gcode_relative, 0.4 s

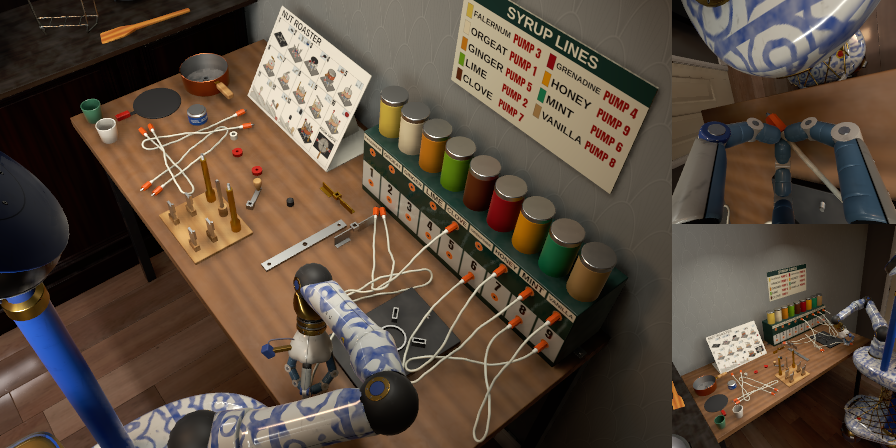R 304 39 59, -33 -37 -87, 62 61 -49, 6, tips 0 -13 130, 10 4 133, -9 4 133. Base. Camera -20 -502 1324, 38 53 -76, 81 -59 0

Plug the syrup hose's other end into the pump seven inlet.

G91 G1 X35.3 Y31.4 Z61.4 A8.8 B-7.9 C-22.3 S0.0
M100 (thumb) 0.0 3.0 -0.8
M100 (index) -3.4 -1.5 -2.1
M100 (middle) 3.3 -2.5 -3.0
